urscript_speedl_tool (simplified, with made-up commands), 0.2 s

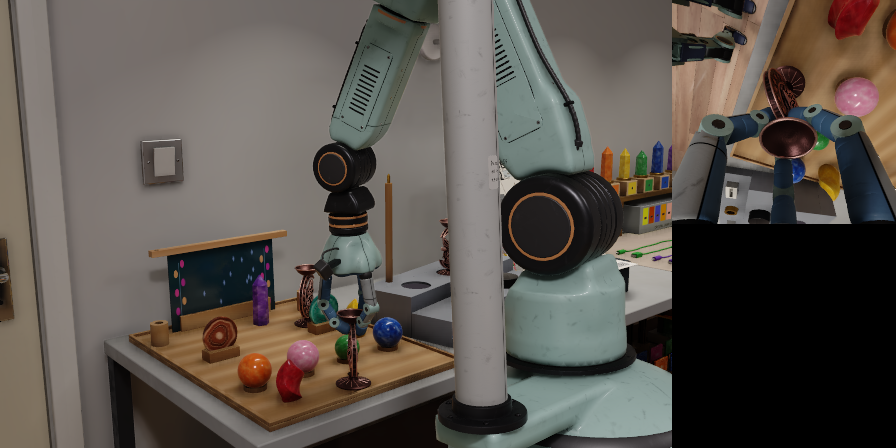R 22 362 1102, 4 100 3, -55 -1 84, 11, tips 0 -14 145, 12 6 145, -12 6 145. Base. Camera 469, 0 18 98, 100 2 0

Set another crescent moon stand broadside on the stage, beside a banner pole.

speedl(in_tool([0.000, 0.000, 0.000, 0.00, 0.00, 0.00]), a=5)
rq_move(255)
set_thumb([0.000, 0.000, 0.000])
set_index([0.000, 0.000, 0.000])
set_middle([0.000, 0.000, 0.000])
set_base([0.000, 0.000, 0.00])
